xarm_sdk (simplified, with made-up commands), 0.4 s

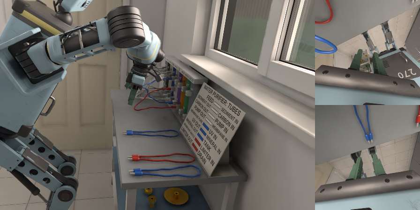R 401 -124 152, -24 2 -97, -11 -99 0, 28. L 414 74 158, -59 0 -81, -50 -78 37, 28. Base. Camera 269 -1151 524, 22 91 -35, 97 -21 8
right.set_servo_cartesian([400.9, -124.4, 152.4, 179.8, 13.8, -6.5])
right.set_gripper_position(220)
left.set_servo_cartesian([413.7, 74.2, 158.2, 155.6, 27.4, -44.4])
left.set_gripper_position(220)
base.move(0.0, 0.0, 0.0)

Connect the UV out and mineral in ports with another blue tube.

right.set_servo_cartesian([401.3, -123.7, 152.3, 179.7, 13.8, -6.5])
left.set_servo_cartesian([414.6, 75.2, 158.0, 155.5, 27.4, -44.4])
base.move(0.0, -23.5, 0.0)
